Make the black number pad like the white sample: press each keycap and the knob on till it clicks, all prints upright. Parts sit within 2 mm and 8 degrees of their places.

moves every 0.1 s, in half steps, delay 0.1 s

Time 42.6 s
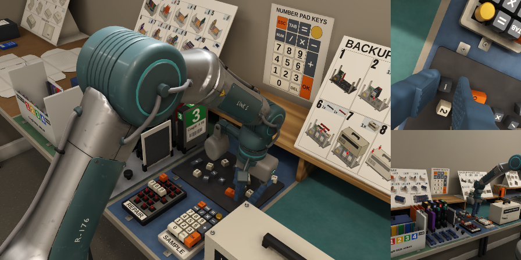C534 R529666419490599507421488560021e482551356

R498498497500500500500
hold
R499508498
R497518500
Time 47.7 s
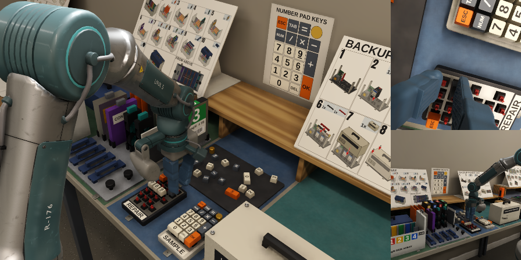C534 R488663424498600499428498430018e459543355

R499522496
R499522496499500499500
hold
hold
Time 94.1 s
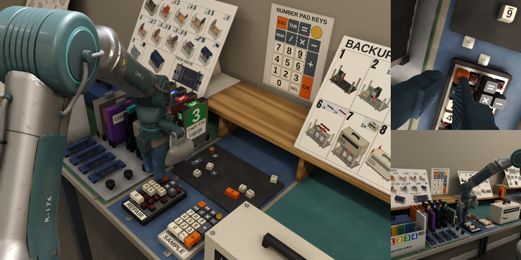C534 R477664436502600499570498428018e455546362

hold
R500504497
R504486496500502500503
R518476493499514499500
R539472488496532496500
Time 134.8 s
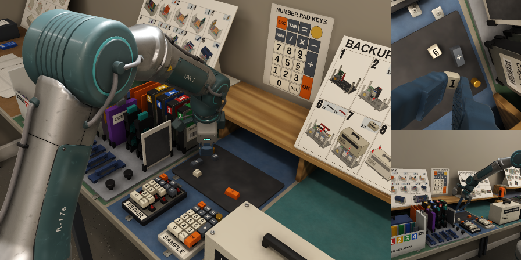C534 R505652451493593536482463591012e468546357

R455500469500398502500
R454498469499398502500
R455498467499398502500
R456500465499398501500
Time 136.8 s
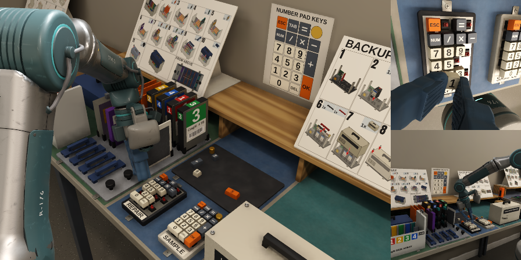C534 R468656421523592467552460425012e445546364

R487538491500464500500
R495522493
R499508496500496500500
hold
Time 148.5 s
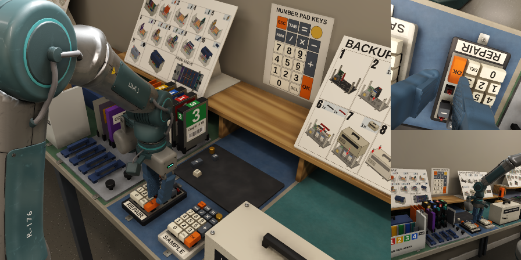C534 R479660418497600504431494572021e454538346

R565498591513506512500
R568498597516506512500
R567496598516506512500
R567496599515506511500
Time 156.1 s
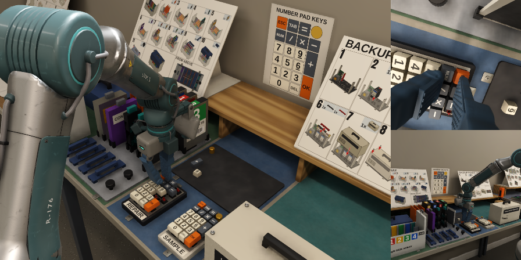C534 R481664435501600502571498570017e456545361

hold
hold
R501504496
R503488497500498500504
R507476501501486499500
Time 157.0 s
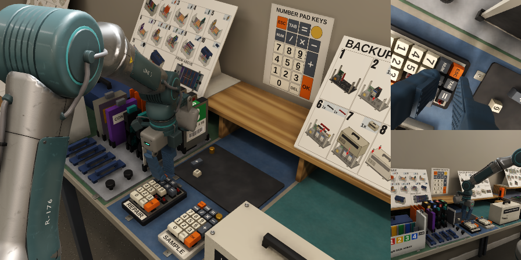C534 R484660437502600503547496588021e458545360

R540496529508394499500
R539496528508392500500
R541500527506394500500
R536512524506400501500
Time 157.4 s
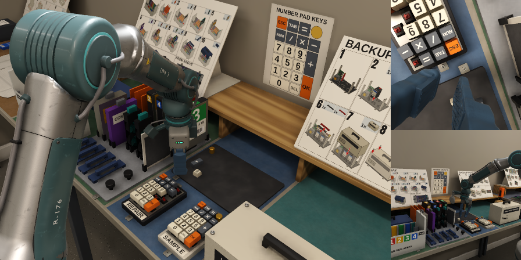C534 R492660444497600508475492596021e463549364

R530522522506412502500
R520528514503438502500
R512526507502466501500
R504516501501486501500
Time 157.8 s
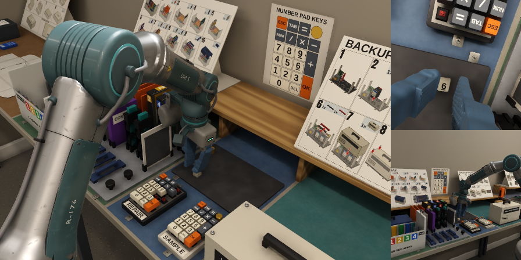C534 R498665448491599508429488569021e468554369

hold
hold
hold
R500508497
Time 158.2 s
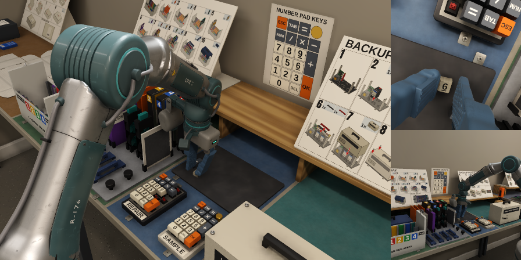C534 R498666448491599508426488567021e469555370

R502518496501500499500
R502524496
R500520494
R502512496
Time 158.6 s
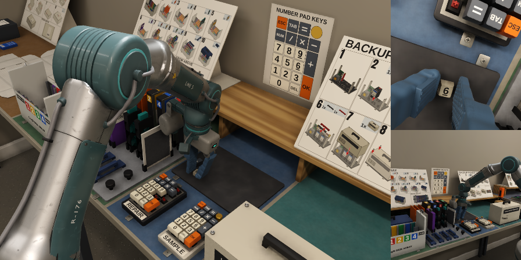C534 R499670448491599508426488566021e470556371

R502502496500500500488
hold
hold
hold
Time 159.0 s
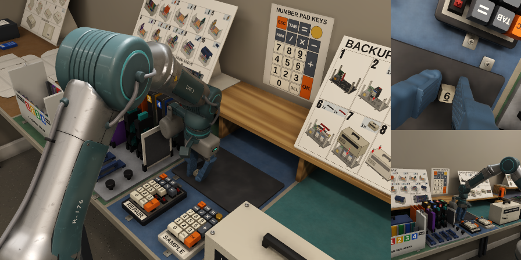C534 R499671448491599508426488567015e470556371

R500492497
R500468497
R499442499500498500500
R496436496500486500500
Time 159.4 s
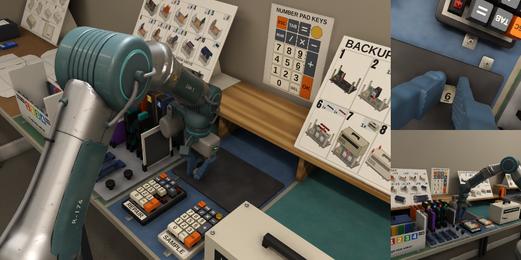C534 R499668448491599508426488566014e469554369

R492452488500470500500
R485476479500442500500
R479490471498418501500
R474498466499404503500
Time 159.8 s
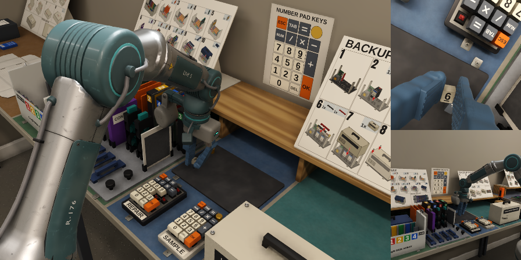C534 R497660445489599506410488542014e467551366

R474498465499398503500
R475498464498396502500
R474496464498394500500
R475498464498396502500
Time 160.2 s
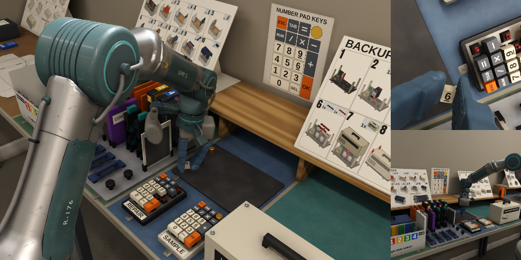C534 R492660438487599496405486472014e465550365

R476496464497396501500
R478498464497396501500
R476496464499394501500
R477496465498394501500
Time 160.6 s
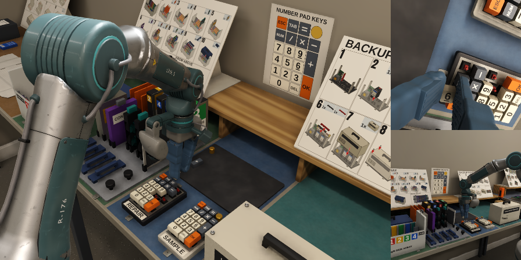C534 R487660431493599487449485415014e461548363

R478496466497396499500
R477498467498396499500
R478498467498398498500
R480502469496404500500
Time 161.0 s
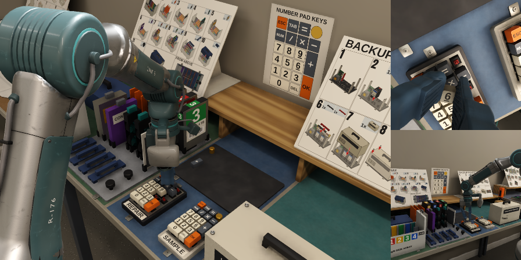C534 R482660425504599484521484403014e455544359

R481506473498414499500
R487510482498440499500
R494508488500466500500
R497504495500486500500
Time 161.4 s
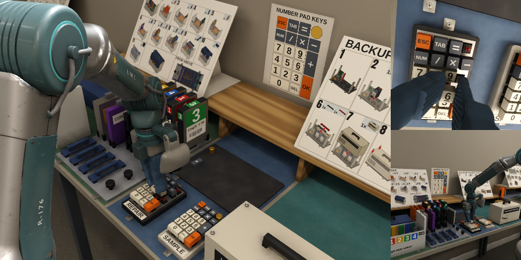C534 R479662420512598487566482427014e452542356

R498500496
hold
hold
R503500500
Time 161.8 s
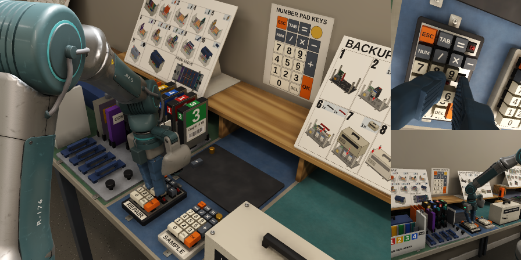C534 R479662420513598488569482430014e452542355

R501502501
R501506501
R500510500
R500508497
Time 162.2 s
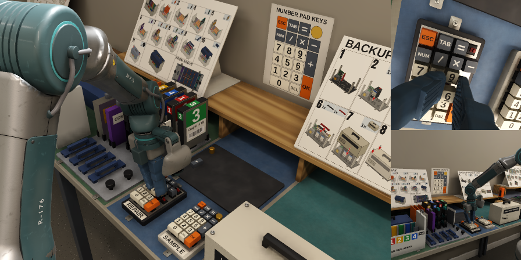C534 R479664421513598487569482430014e452543357

R500502497500500500510
R500498497500500500504
hold
hold
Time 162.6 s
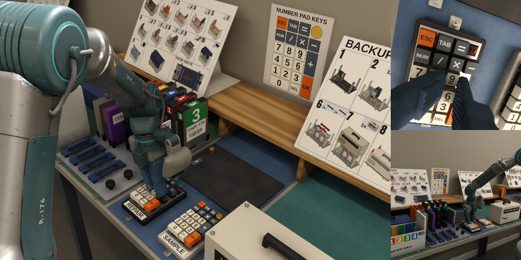C534 R479664420513598487569482430018e452543357

R499502499
hold
hold
R499492499509500508500
R497484500516500515500
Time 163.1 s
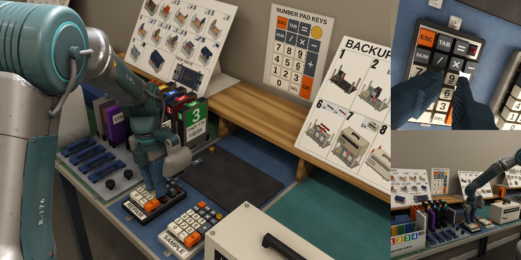C534 R479664421511599489569485429018e453542356

R492484506518502515500
R483492511514502511500
R486504509507500507500
R494508503
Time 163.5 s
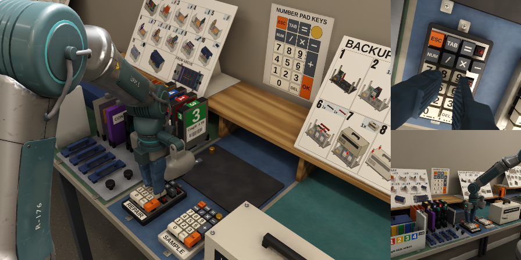C534 R477663423502600499570498428018e453541353

R499516499
R500522497
R500524497
hold
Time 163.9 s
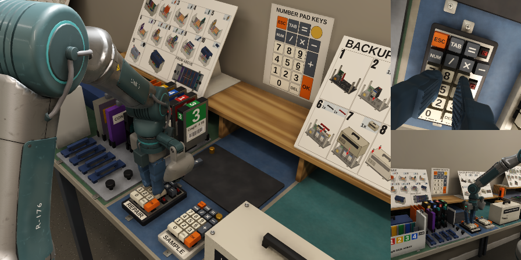C534 R477664423502600499570498428018e454541353

hold
R500504497
R501486499500502500503
R504476504499514499500
R510472510497528497500
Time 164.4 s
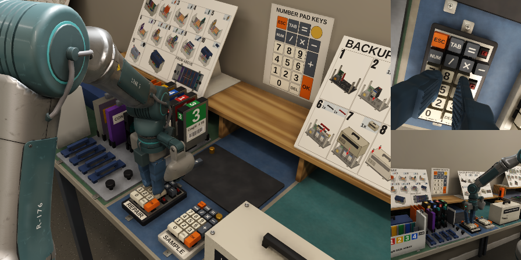C534 R477663423501600499569498427019e453541353

R521482525493554496500
R532492536489576494500
R538498544484590495500
R537498545484596497500
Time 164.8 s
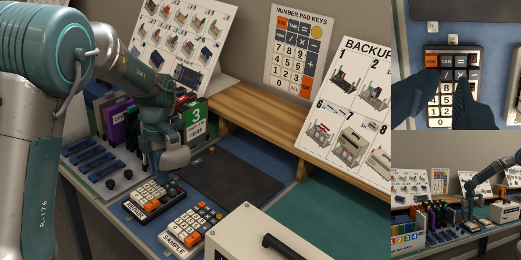C534 R482660429503600491533491406021e457546361

R535498547484598500500
R534498547484598501500
R535498547484598504500
R534498549486598508500
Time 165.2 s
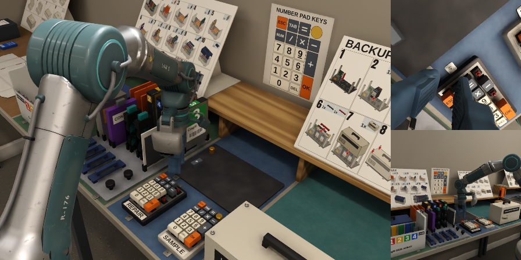C534 R489660439492598480465478409021e465557374

R535498550490598511500
R534498552491598511500
R532498553492598514500
R532498556496598517500
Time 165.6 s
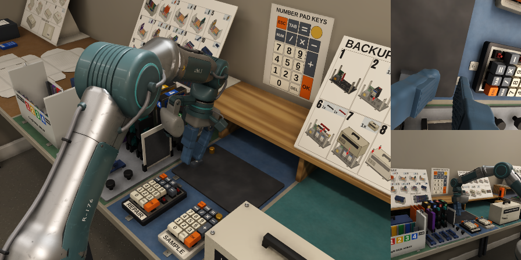C534 R496659450472595484417467454021e476569381

R534498555499598517500
R535496556502598517500
R536496557505598516500
R538496559508598515500
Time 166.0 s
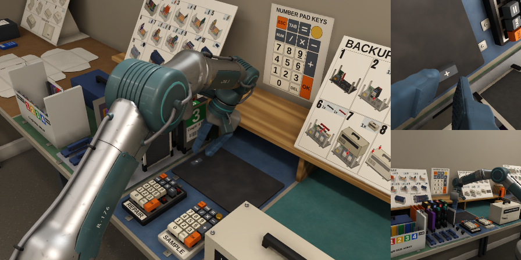C534 R503659463457590507412456517021e484573380

R538502554510592512500
R536512547511582510500
R526518531509558506500
R515518516506532503500
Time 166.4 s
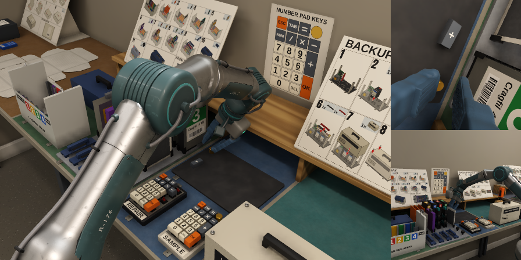C534 R511661474462585537441447561021e486570377

R506510505503514500500
hold
hold
R498496496501498498500
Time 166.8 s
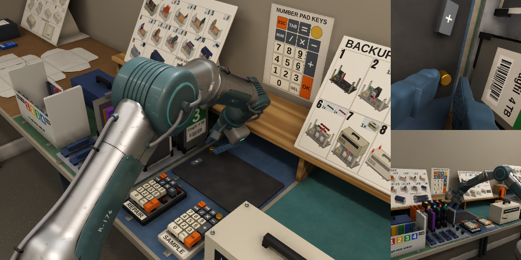C534 R512663475465584542448446566021e486570377

hold
hold
R502506494500500500479
R505514491
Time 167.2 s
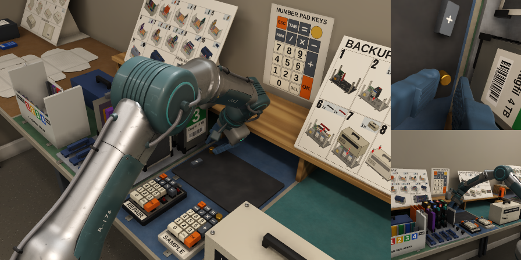C534 R512663475466584542447446565021e486570377

R505518491
R502512494
R500508497
R498506496
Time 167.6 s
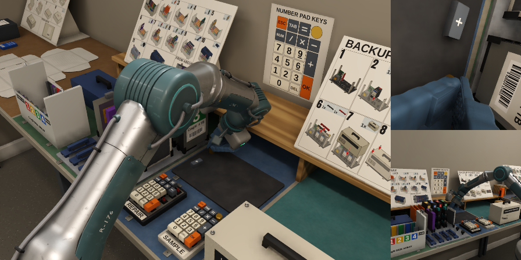C534 R513667474465584542447446565000e487571377

R494506485
R491504472
R489506463
R489504466
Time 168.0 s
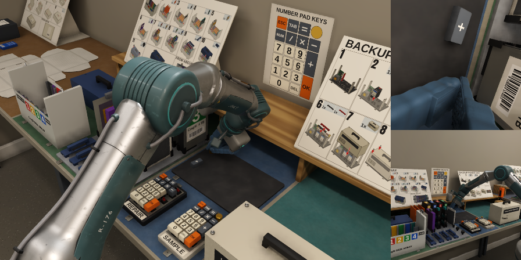C534 R512667471466584543447445565000e486568375

R493498477
R496492489
hold
hold
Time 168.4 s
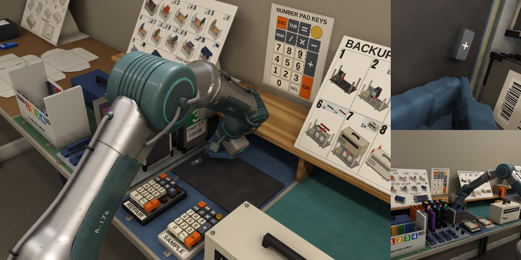C534 R511667468466584542447445565000e485566373

R498496496
hold
R500490497
R500464497
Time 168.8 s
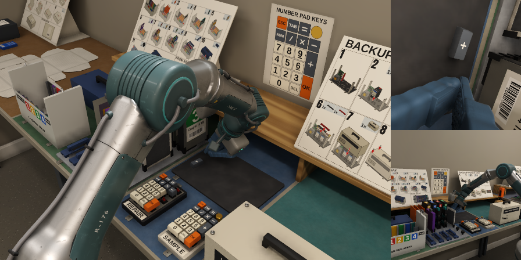C534 R511666468465584542447446565000e485566373

R500432497501498498522
R500416497500488497500
R497422497497472497500
R497448497492446493500
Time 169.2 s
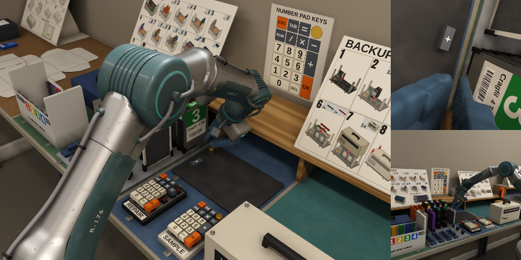C534 R511652468463585538440447560022e483563371

R497472494493424490500
R498492491493410488500
R498498489493404485500
R498500490495402483500
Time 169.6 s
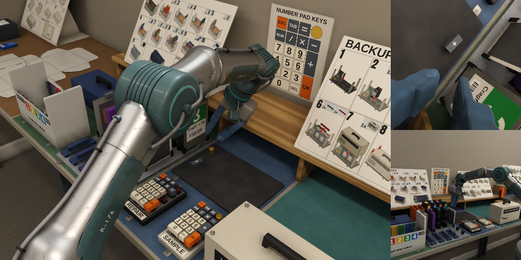C534 R511648466457590510412456518022e487577382

R500500490499402484500
R500502492501402484500
R503502492504402484500
R502500492507402485500
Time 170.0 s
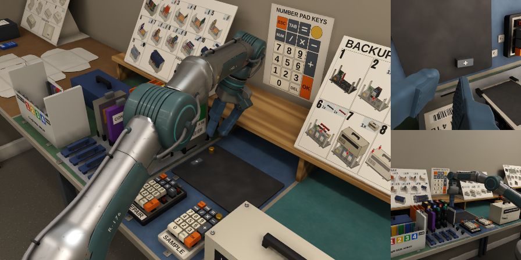C534 R511649465471594485417467456022e485590392

R504498493509402487500
R504498495511402489500
R503498497515402489500
R504498500516404492500
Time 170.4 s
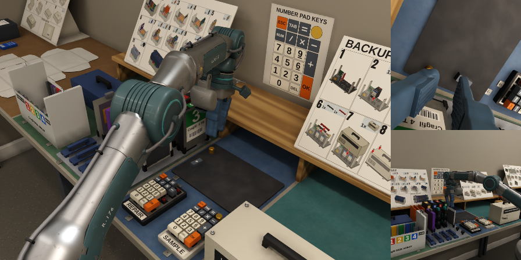C534 R512649465492598480463478410022e478584392

R504496500516404496500
R504496501516404501500
R500498502516404501500
R500510500516408504500
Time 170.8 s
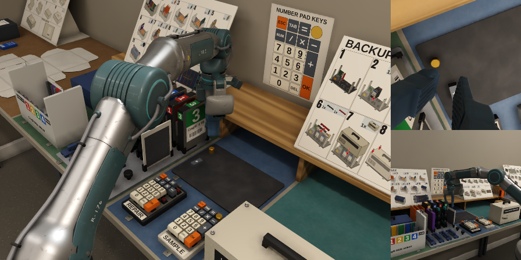C534 R513649466503599490529490405022e474573386

R498528499513416506500
R500550500509440504500
R498562499506464502500
R498558496503484503500
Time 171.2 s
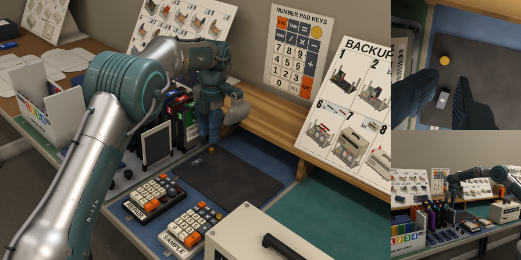C534 R513659466502600498568497427022e474571384

R498542496
R500520497
hold
hold
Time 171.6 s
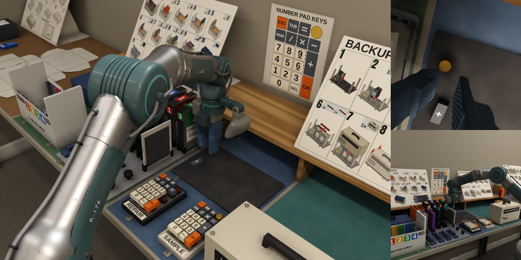C534 R513665466501600499570498428022e474572385

hold
hold
R500464497499514499500
R501432499496532496500
R501416499493558493500
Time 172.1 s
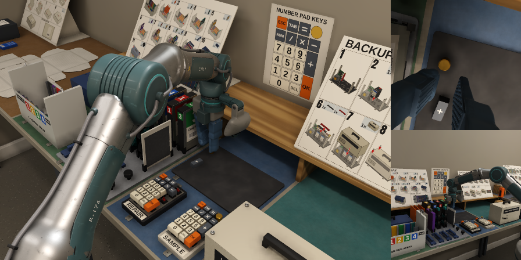C534 R513659466502600497562496421022e474571384

R500430497489582494500
R498456499484596495500
R498478499481602499500
R496494499481604502500
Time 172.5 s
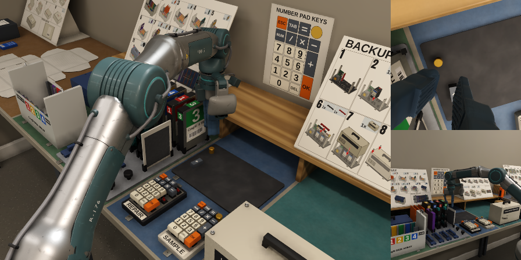C534 R513649467501599486503486401022e475578389

R496498498484606505500
R493500497485606508500
R493500498485604512500
R493500500487604514500
